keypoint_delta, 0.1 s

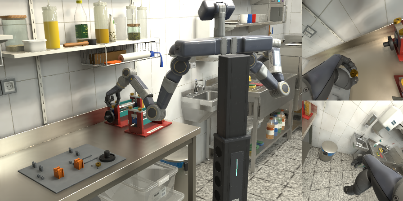R 713 407 2140, 0 100 0, -34 0 94, 70, tips 15 4 124, 24 89 126, 6 89 125, -10 41 65, -22 39 59. L -251 541 1919, 0 100 0, 98 0 -17, 17, tips 16 -31 124, 25 -64 125, 5 -62 125, -10 -43 56, -22 -42 51. Base. Camera 768, -1 26 97, 100 3 0

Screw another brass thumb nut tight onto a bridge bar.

R500500500502500495499500504t500500500r500500499l500500500 L533492541487501502517501500t502478492i496517494m500511495r500500500l500500500 B500500500
